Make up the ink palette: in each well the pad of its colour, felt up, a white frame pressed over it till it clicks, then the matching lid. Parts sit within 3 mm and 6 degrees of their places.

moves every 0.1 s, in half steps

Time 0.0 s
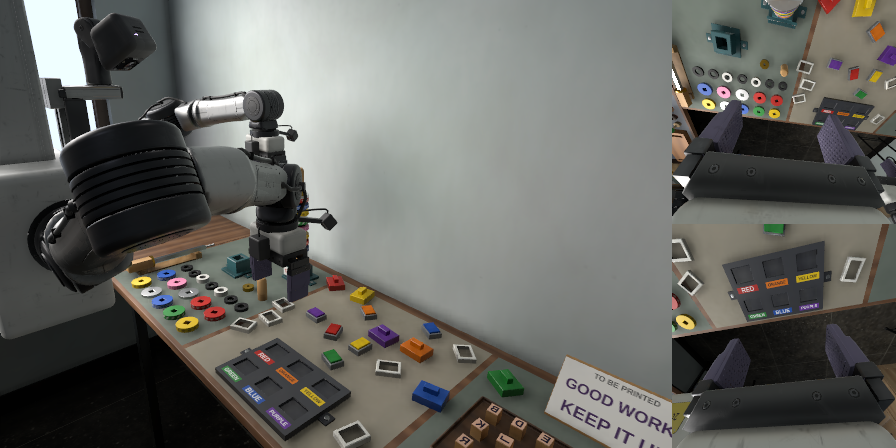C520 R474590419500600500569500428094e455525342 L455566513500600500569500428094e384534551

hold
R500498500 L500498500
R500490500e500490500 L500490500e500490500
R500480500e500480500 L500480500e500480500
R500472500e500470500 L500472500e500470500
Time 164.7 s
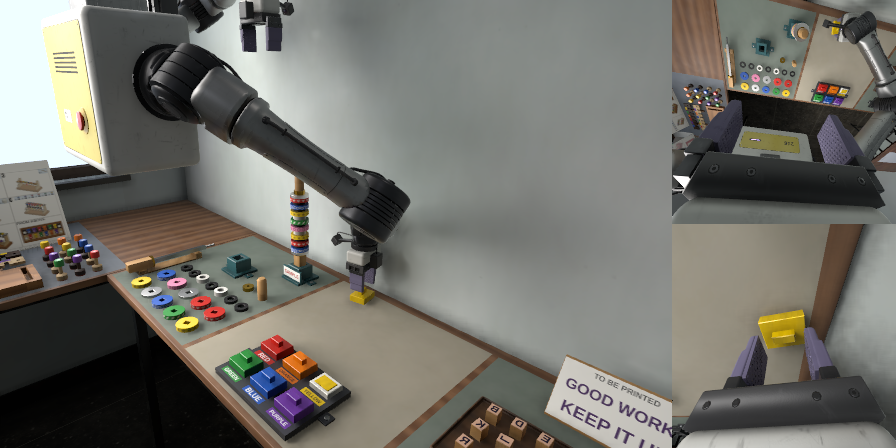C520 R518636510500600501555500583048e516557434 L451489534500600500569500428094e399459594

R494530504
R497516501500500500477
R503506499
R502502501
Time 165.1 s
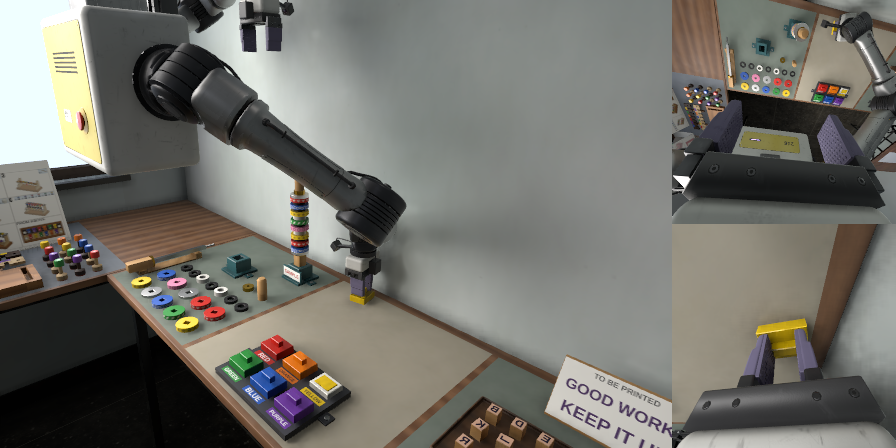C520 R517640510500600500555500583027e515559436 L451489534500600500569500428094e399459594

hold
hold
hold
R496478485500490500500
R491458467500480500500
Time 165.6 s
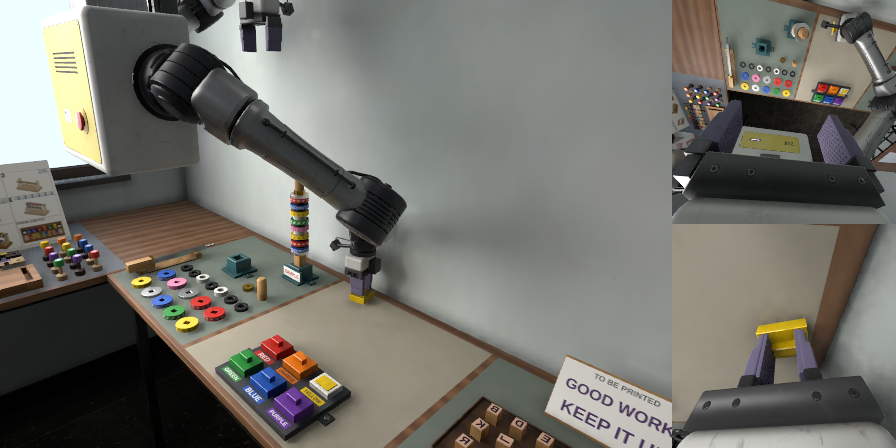C520 R517639509500600500553500585027e515558435 L451489534500600500569500428094e399459594

R488458440500472500500
R482470419500466500500
R475478410500464500500
R476482408500462500500
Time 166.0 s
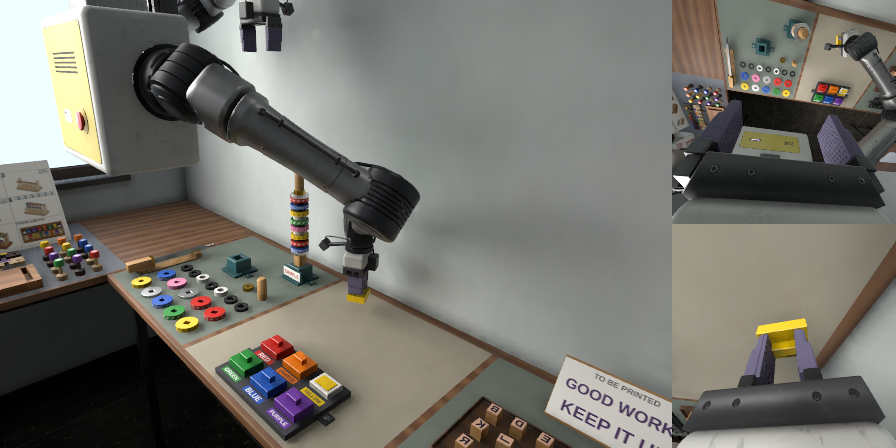C520 R513631493500600501531499595027e518550419 L451489534500600500569500428094e399459594

R478486409498462499500
R478490409497464501500
R476492408499464502500
R476494408500462500500
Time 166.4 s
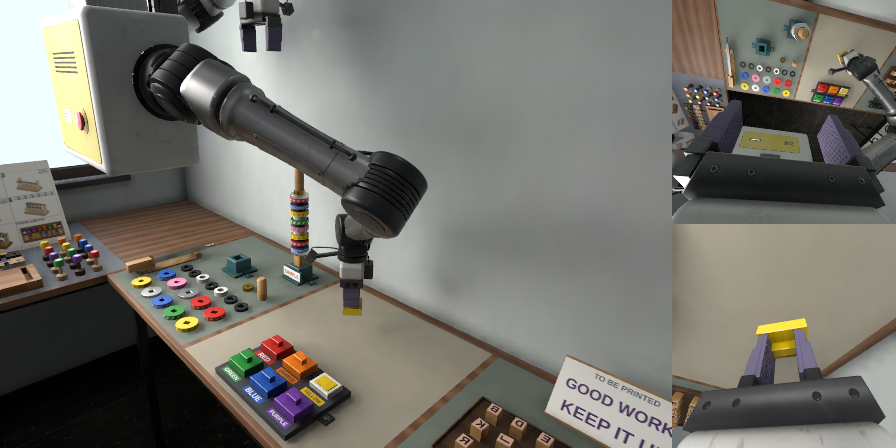C520 R508628473500600500502500600027e516541402 L451489534500600500569500428094e399459594

R476494408500462500500
R478494409499464502500
R479496407500464500500
R477498406500462500500
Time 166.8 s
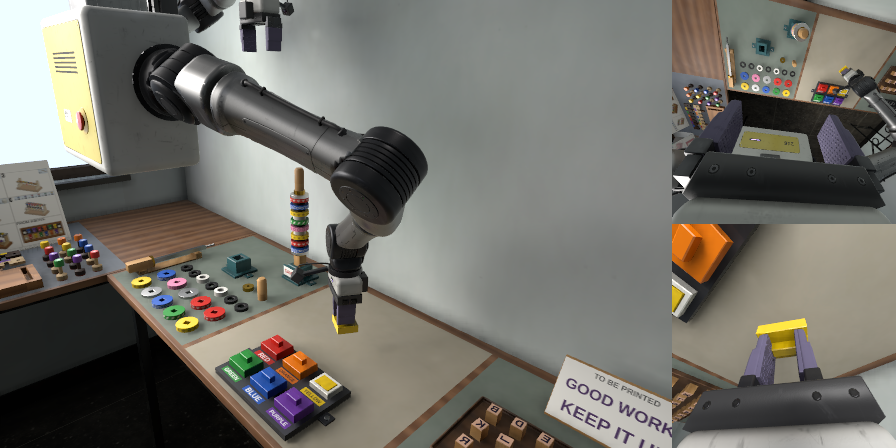C520 R503627452500600500474500597027e512531388 L451489534500600500569500428094e399459594

R474500407499462502500
R476500408500464500500
R478500409500464500500
R478502409500464500500
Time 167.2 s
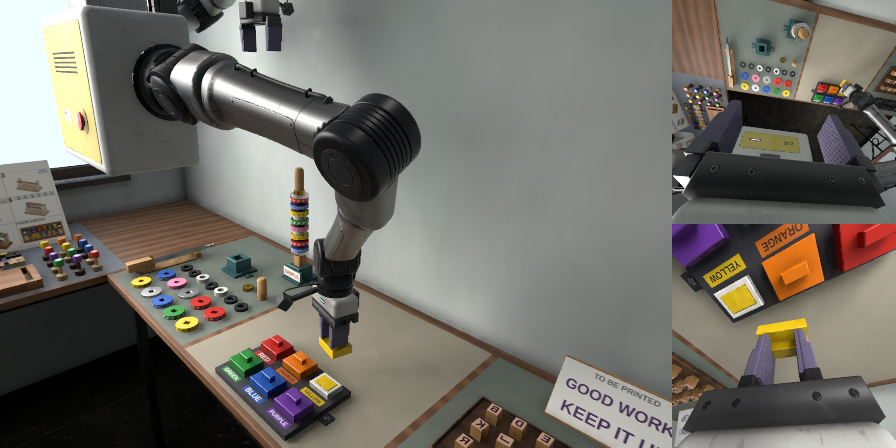C520 R498627431500600500447500585027e507520378 L451489534500600500569500428094e399459594

R479508416500466500500
R482512428500472500500
R490514460500484500500
R497512488
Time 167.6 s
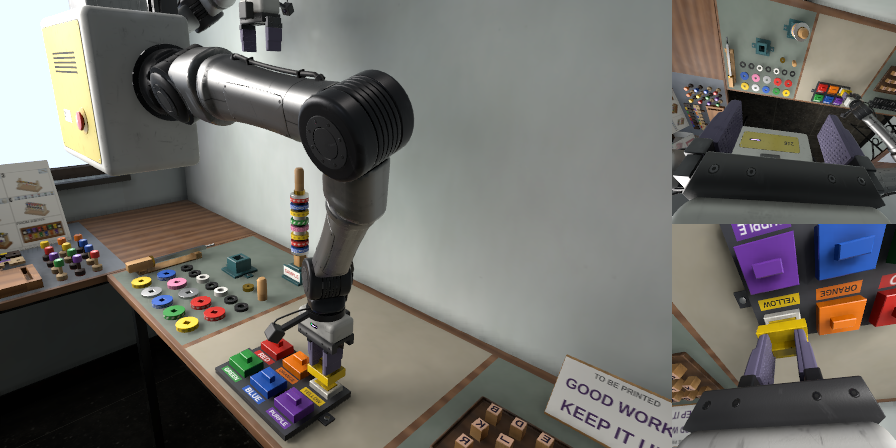C520 R495629416500600501431500573027e504514374 L451489533500600500569500428094e399459594

R500510500
R502506501498500499500
hold
R499500502500500500500
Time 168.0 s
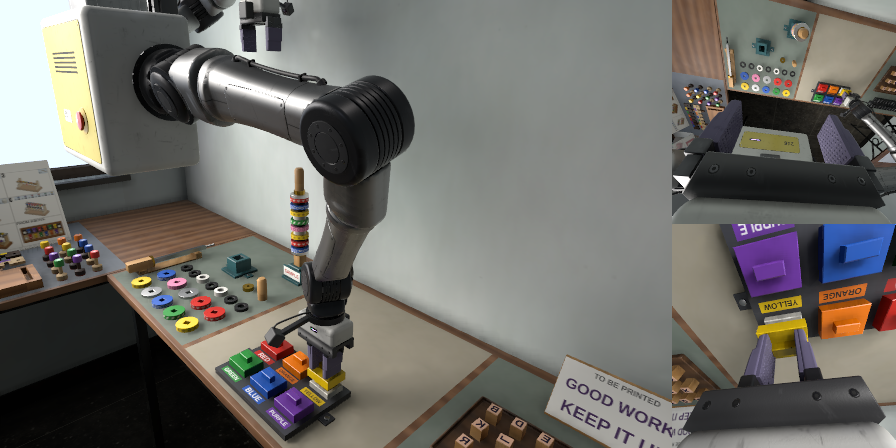C520 R495631416500600500431500572027e504515374 L451489534500600500569500428094e399459594

hold
R500500500
hold
R500508500
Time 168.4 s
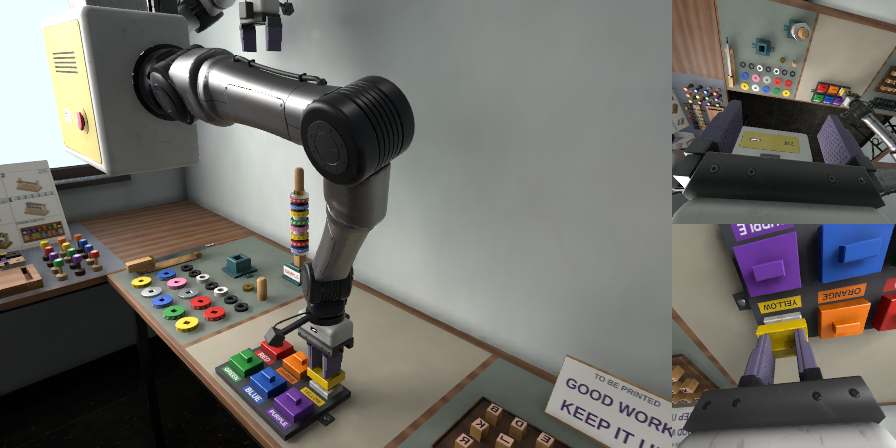C520 R495631417500600500431500572027e504515374 L451489534500600500569500428094e399459594

R500518500
R499524502
R499526502
R500520500
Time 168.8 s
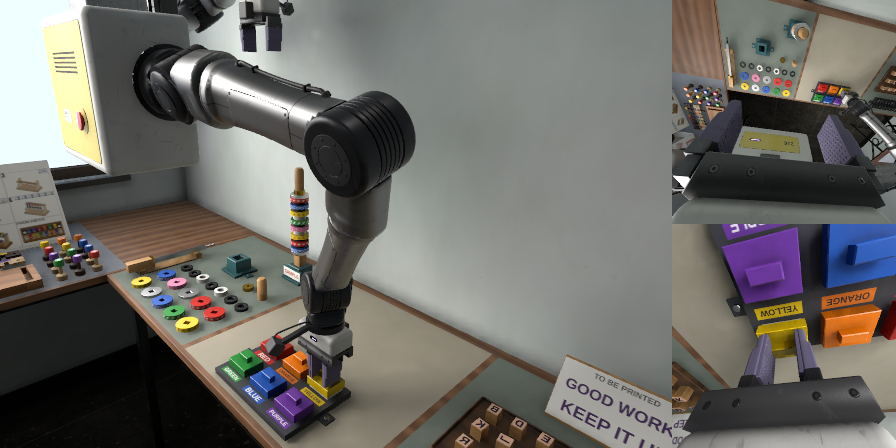C520 R495636417500600500431500572027e505519376 L451489534500600500569500428094e399459594

R500514500500498500511
hold
hold
hold
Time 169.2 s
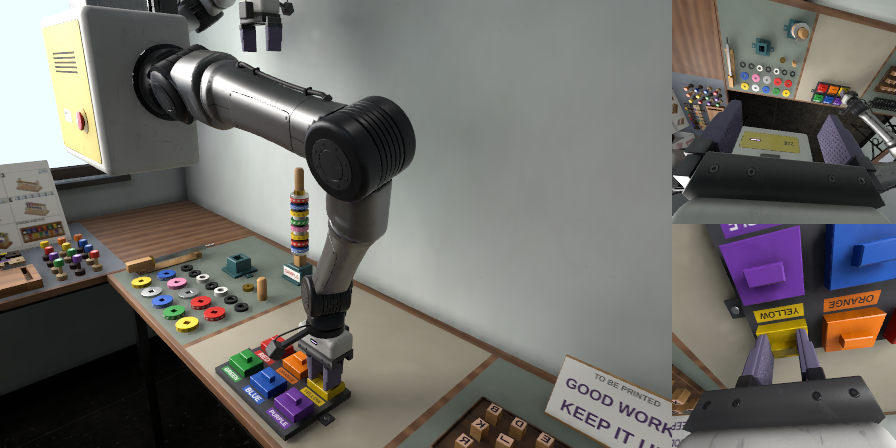C520 R495637417500600500430500572035e505521376 L451489534500600500569500428094e399459594

R500502500
hold
hold
hold
R500478500
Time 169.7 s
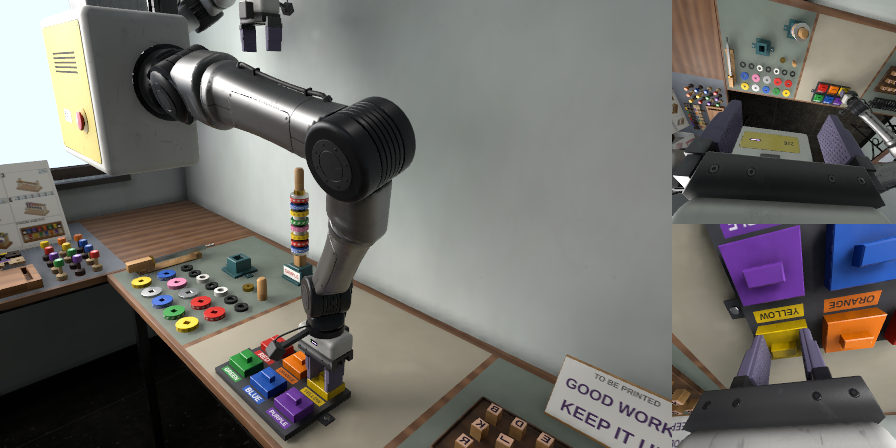C520 R495637417500600500430500572038e505521376 L451489534500600500569500428094e399459594

R500454500500500500540
R501430498500500500540
R500414500500502500540
R500408500500500500540e470428469
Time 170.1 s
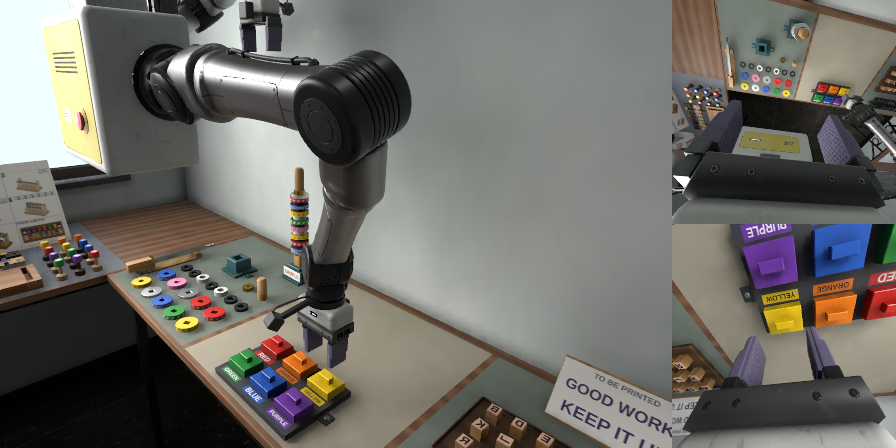C520 R495620417500600500431500572057e502509372 L451489534500600500569500428094e399459594

R500414500500500500540
R500434500500500500533
R500456500
R500478500
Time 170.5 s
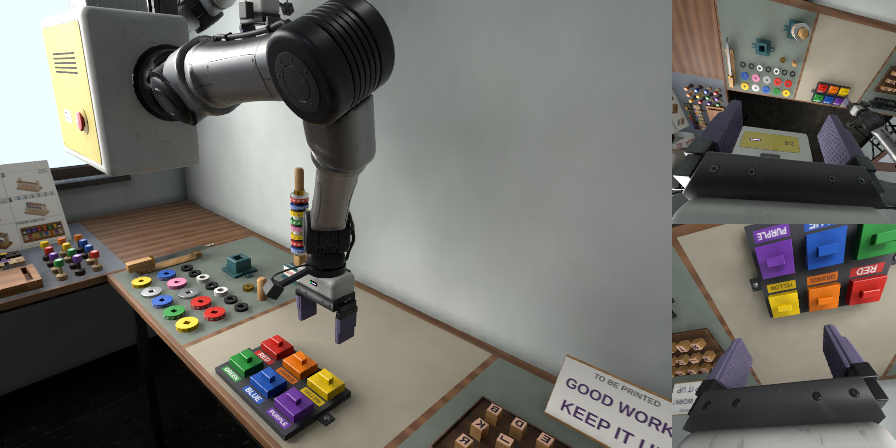C520 R495608417500600500431500572093e496497367 L451489534500600500569500428094e399459594

hold
hold
hold
hold
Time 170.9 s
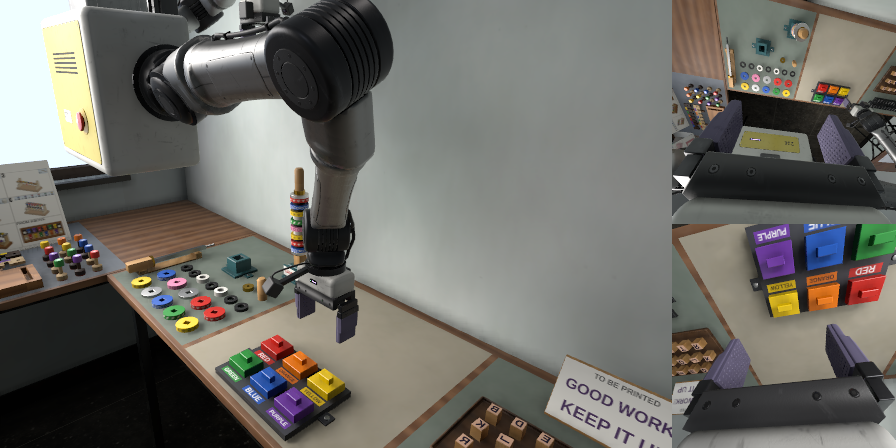C520 R495607417500600500431500572094e496496367 L451489534500600500569500428094e399459594

hold
hold
hold
hold
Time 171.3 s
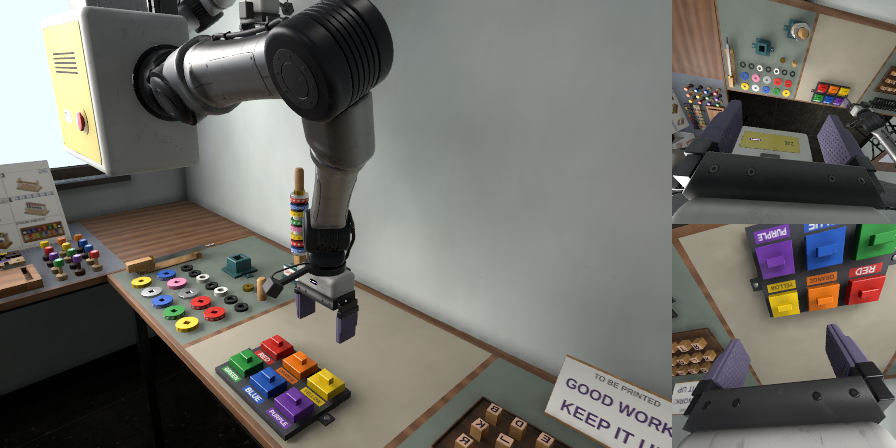C520 R495607417500600500431500572094e496496367 L451489534500600500569500428094e399459594

done
